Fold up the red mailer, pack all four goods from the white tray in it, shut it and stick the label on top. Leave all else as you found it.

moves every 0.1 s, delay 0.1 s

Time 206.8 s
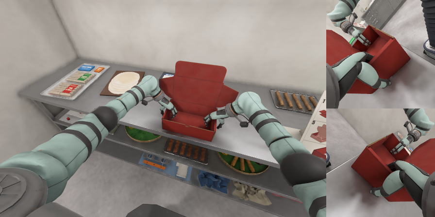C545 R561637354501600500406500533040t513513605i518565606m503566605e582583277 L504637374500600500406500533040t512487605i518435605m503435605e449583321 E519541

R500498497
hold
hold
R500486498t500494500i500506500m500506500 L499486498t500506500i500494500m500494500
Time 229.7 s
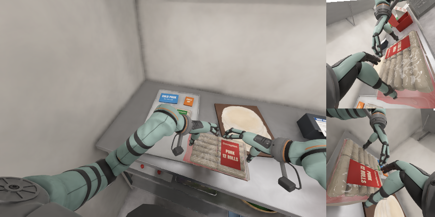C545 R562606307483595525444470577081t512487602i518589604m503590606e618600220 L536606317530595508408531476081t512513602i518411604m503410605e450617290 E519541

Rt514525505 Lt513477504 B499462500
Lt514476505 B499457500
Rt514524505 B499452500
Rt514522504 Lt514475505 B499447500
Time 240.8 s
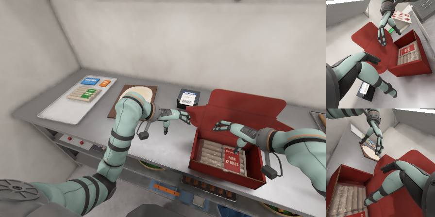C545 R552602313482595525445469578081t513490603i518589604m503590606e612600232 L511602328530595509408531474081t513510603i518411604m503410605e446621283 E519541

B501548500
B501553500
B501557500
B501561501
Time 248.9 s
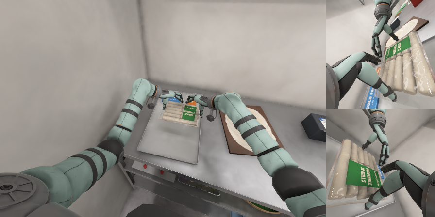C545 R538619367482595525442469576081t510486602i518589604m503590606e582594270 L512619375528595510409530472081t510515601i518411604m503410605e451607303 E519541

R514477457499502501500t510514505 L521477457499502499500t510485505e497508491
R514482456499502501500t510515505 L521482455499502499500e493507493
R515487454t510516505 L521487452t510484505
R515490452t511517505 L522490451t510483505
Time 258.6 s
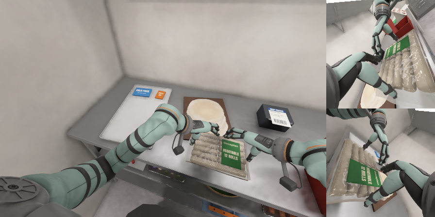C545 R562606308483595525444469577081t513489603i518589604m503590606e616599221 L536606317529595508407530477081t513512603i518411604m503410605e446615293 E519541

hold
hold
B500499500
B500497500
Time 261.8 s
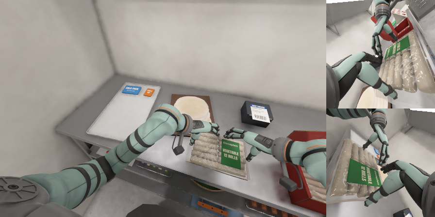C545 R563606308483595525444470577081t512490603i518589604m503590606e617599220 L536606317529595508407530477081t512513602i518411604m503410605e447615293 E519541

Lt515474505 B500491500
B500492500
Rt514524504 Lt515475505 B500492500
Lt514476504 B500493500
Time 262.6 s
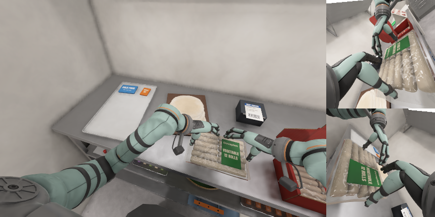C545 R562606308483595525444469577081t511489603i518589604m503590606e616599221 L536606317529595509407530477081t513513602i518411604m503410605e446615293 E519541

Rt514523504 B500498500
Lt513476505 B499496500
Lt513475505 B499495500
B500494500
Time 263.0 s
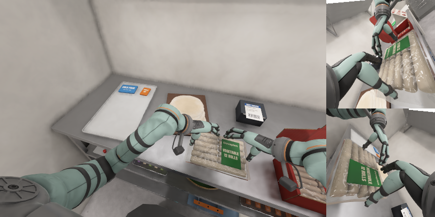C545 R562606308483595525444470577081t511489603i518589604m503590606e617599220 L536606317529595508408530477081t513513602i518411604m503410605e447615293 E519541

Lt513474505 B500493500
Rt514523504 B500492500
B500491500
Rt514522504 Lt514476504 B500490500
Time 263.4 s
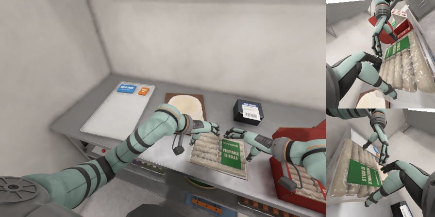C545 R562606308483595525444470577081t511489603i518589604m503590606e617599220 L536606317529595508408530477081t512512603i518411604m503410605e447615293 E519541

Lt514477504 B500490500
Lt514478504 B500490500
B500490500
B500491500
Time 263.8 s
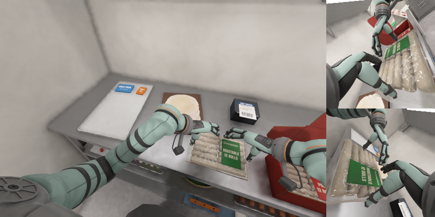C545 R562606308483595525444469577081t511489603i518589604m503590606e617599221 L536606317529595509407530477081t512512603i518411604m503410605e446615293 E519541

Lt514477504 B500492500
B499492500
B499493500
Lt514476504 B500495500
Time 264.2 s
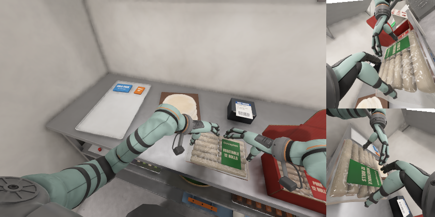C545 R562606308483595525444469577081t511489603i518589604m503590606e617599220 L536606317529595508407530477081t512512603i518411604m503410605e446615293 E519541

Rt514522504
hold
Lt514476504 B500499500
Lt514476504 B500498500
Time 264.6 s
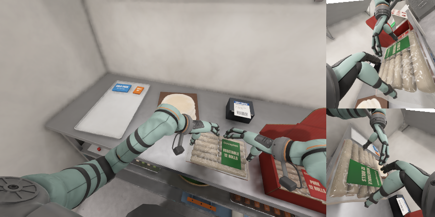C545 R562606308483595525444469577081t511488603i518589604m503590606e616599221 L536606317529595508407530477081t512511603i518411604m503410605e446615293 E519541

B500497500
Lt514475504 B500495500
B500493500
B500492500
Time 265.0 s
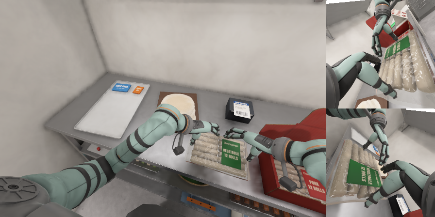C545 R562606308483595525444470577081t511488603i518589604m503590606e617599221 L536606317529595509408530477081t512511603i518411604m503410605e447615293 E519541

B500492500
B500491500
Rt514523504 B500490500
B499490500
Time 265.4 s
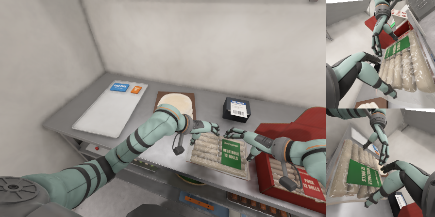C545 R562606308483595525444469577081t511488603i518589604m503590606e617599220 L536606317529595508408530477081t512511603i518411604m503410605e447615293 E519541

Lt514474504 B499490500
B500490500
B500491500
Rt514524504 B500492500
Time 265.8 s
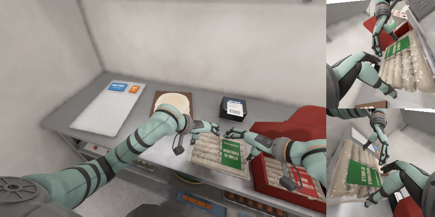C545 R562606308483595525444469577081t511488603i518589604m503590606e617599221 L536606317529595509407530477081t513511603i518411604m503410605e446615293 E519541

B500493500
Lt514474504 B500494500
Rt514524504 B500495500
hold
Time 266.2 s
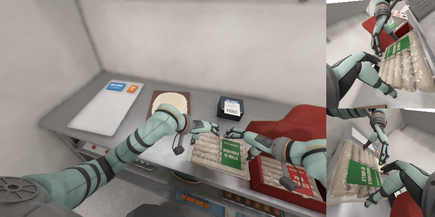C545 R562606308483595525444469577081t511489603i518589604m503590606e616599221 L536606317529595509407530477081t512511603i518411604m503410605e446615293 E519541

Rt514525505
B500499500
hold
Rt515526505 B500498500
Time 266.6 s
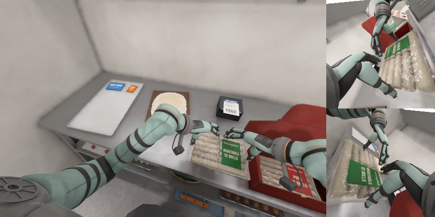C545 R562606308483595525444470577081t511488602i518589604m503590606e617599221 L536606317529595508408530477081t512511603i518411604m503410605e446615293 E519541

B500497500
Rt516526505 B500495500
Rt516524504 B500494500
Lt513473504 B500494500
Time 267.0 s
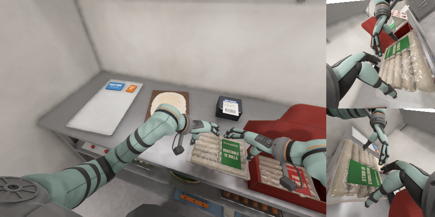C545 R563606308483595525444470577081t511489603i518589604m503590606e617599220 L536606317529595508407530477081t512511603i518411604m503410605e447615293 E519541

Rt516522504 B499493500
B499492500
B500491500
B500490500
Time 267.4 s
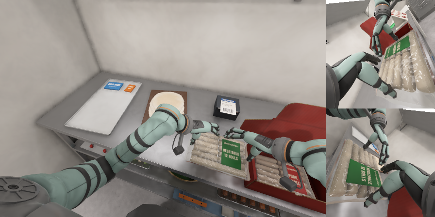C545 R562606308483595525444470577081t513488603i518589604m503590606e617599221 L536606317529595509407530477081t512511603i518411604m503410605e447615293 E519541

B500489500
B500489500
Rt514524504 B500488500
B500487500
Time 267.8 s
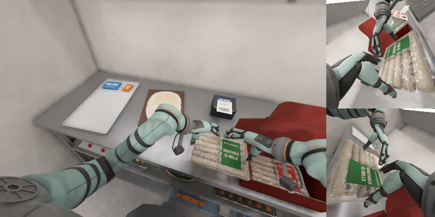C545 R562606308483595525444470577081t513488603i518589604m503590606e617599220 L536606317529595508407530477081t512510603i518411604m503410605e447615293 E519541

B499486500
B499486500
Rt514525504 B500486500
B500485500
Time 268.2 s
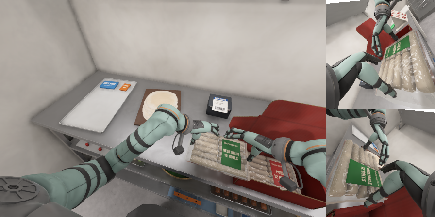C545 R562606308483595525444470577081t512488603i518589604m503590606e616599221 L536606317529595509407530477081t512510603i518411604m503410605e446615293 E519541

B500484500
Rt513526504 B500484500
B499483500
B499483500
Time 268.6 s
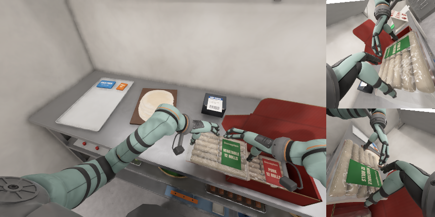C545 R562606308483595525444470577081t512488603i518589604m503590606e616599221 L536606317529595508407530477081t512510603i518411604m503410605e446615293 E519541

Rt514526504 B500483500
B500483499
B500483499
B500483500
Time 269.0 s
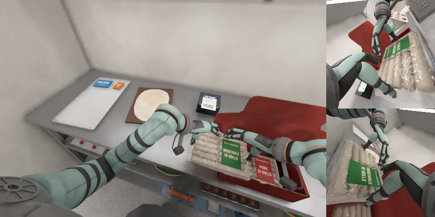C545 R562606308483595525444470577081t512489603i518589604m503590606e617599221 L536606317529595509407530477081t512510603i518411604m503410605e447615293 E519541

B499483500
Rt514527505 B499482500
B500482500
B500483500
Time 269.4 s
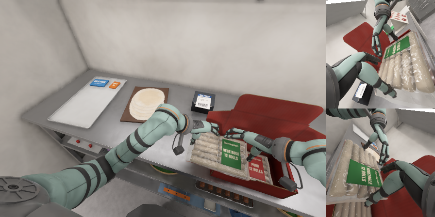C545 R562606308483595525444470577081t511489603i518589604m503590606e617599221 L536606317529595509407530477081t512510603i518411604m503410605e446615293 E519541

B499484500
Rt516527505 B499484500
Lt514474504 B500484500
Rt517526504 B500484500
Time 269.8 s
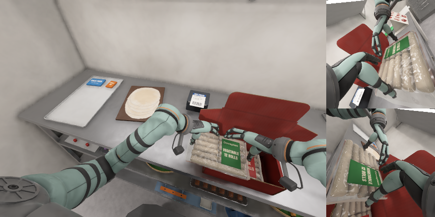C545 R562606308483595525444469577081t511489603i518589604m503590606e616599221 L536606317529595509407530477081t511510603i518411604m503410605e446615293 E519541

Rt517525504 B500485500
Rt517523504 Lt514474504 B500485500
B500486500
Rt516522504 B500487500
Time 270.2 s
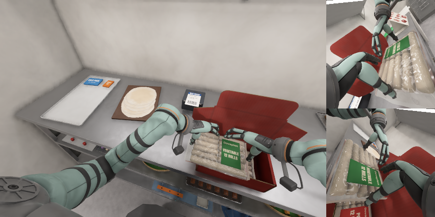C545 R562606308483595525444470577081t513489603i518589604m503590606e617599220 L536606317529595508407530477081t511511603i518411604m503410605e447615293 E519541

Rt515523504 B499487500
B499488500
Rt514524504 B500489500
B500489500
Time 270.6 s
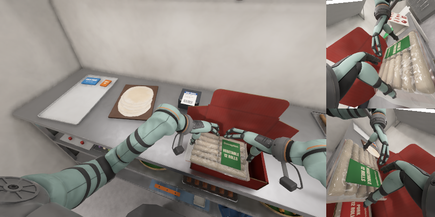C545 R562606308483595525444469577081t514487602i518589604m503590606e617599221 L536606317529595509407530477081t511511603i518411604m503410605e446615293 E519541

Rt513524504 B500490500
Lt514474504 B500491500
B500492500
Rt512525504 B500493500
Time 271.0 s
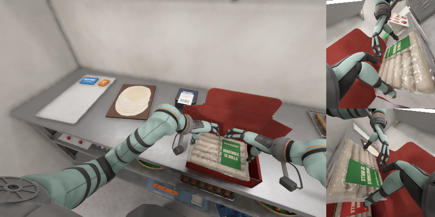C545 R562606308483595525444469577081t514487602i518589604m503590606e617599221 L536606317529595508407530477081t511510603i518411604m503410605e446615293 E519541

B500494500
B500495500
Rt512525505 B500496500
Rt512526505 B500497500
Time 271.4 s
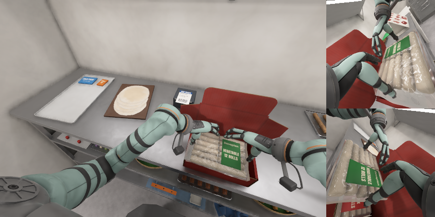C545 R562606308483595525444469577081t513488603i518589604m503590606e616599221 L536606317529595509407530477081t511510603i518411604m503410605e446615293 E519541

B500498500
hold
Rt515526505 Lt515474504
hold
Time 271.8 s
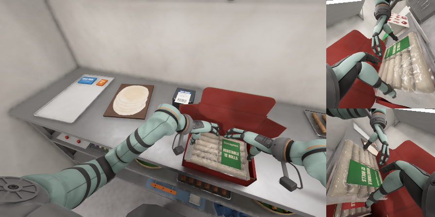C545 R562606308483595525444469577081t511488602i518589604m503590606e616599221 L536606317529595509407530477081t511510603i518411604m503410605e446615293 E519541

Rt515525505
Rt515524504
Rt515523504
Rt515522504 Lt515474504
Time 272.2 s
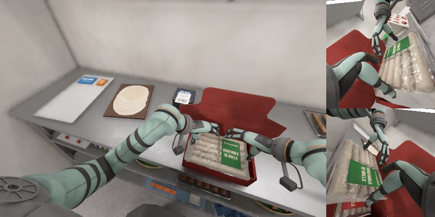C545 R562606308483595525444469577081t512488603i518589604m503590606e616599221 L536606317529595508407530477081t511510603i518411604m503410605e446615293 E519541

Rt515522504
Rt515522504 Lt515475504
Rt515523504
Lt514476504
R502502506 L510501504
R515508519t515524504 L524508516t514477504
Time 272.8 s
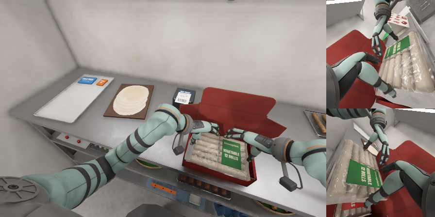C545 R563606308483595525444469577081t513487602i518589604m503590606e616599221 L537606318529595509408530477081t511510603i518411604m503410605e446615293 E519541

R518518524t515524504 L527518520e511493510
R509528519t515525504 L518528515t514478504e500497504
R500534510 L508534508
R494535502t514526504 L503536500t515479504
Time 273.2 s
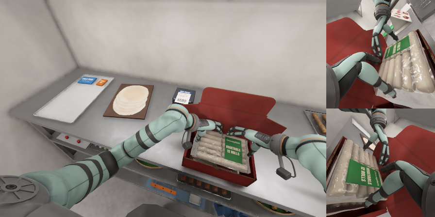C545 R570619317482595525444470577081t513488603i518589604m503590606e613602221 L544619326528596508407530477081t511510603i518411604m503410605e447614295 E519541

R493532499e483519494 L502531496
R494523500t514526504e485516496 L503523496t514479504
R495515503 L505515499t514479504
R496508506t513526504 L506508504t514480504
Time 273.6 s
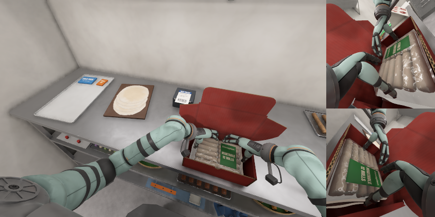C545 R571630318483595525444470577081t513488603i518589604m503590606e609608220 L544630327529595508407530477081t512511603i518411604m503410605e446617292 E519541

R497502506 L505503504
R498499502t513526504 L501499501t514480504
R499498499 L498497500t513480504
R500497498 L497497499t512481503
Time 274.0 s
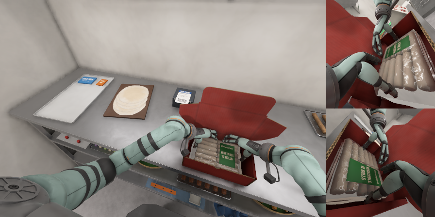C545 R572632319483595525444469577081t515492604i518589604m503590606e608608220 L544632329529595508408530477081t515511603i518411604m503410605e446616292 E519541

R501497498t511520503 L497498499t510483503
R502498498t509517502 L496498500
R501498498t507514502 L497497500t507487502
Rt505510501 Lt505489502
